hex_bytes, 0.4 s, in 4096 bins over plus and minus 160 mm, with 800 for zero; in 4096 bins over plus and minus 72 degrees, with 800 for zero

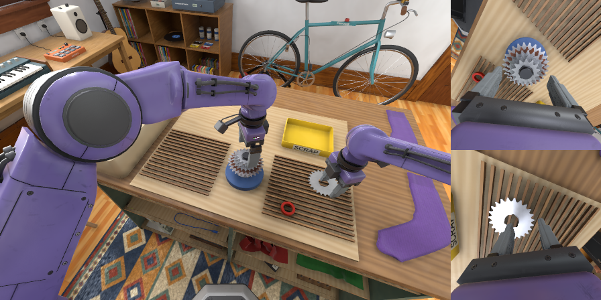R 338 558 318, 0 100 0, 19 0 -98, 50. L 69 468 391, 0 100 0, -20 0 98, 94. Base. Head 0 50. Camera 1431, 0 77 64, 100 0 0

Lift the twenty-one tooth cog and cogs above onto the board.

8187F180E800800800786800800800800800800000800800800800800
